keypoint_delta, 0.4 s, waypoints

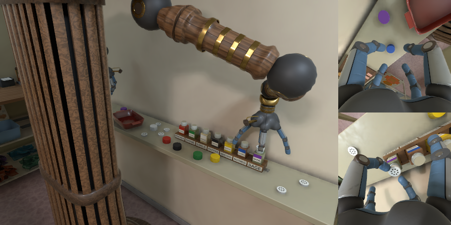R 429 557 928, 0 100 1, 36 -1 93, 38, tips 0 -29 163, 116 0 177, 0 29 163, -116 0 177. L -442 495 1569, 0 100 0, 77 0 -64, 75, tips 0 47 179, 47 0 179, 0 -47 179, -47 0 179. Base. Camera 1531, 0 39 92, 100 -1 0

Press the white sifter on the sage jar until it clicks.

R501498501498499495501499503t500499500i526500484m500500500r475500484 L500500500t500500500i500500500m500500500r500500500 B500500500
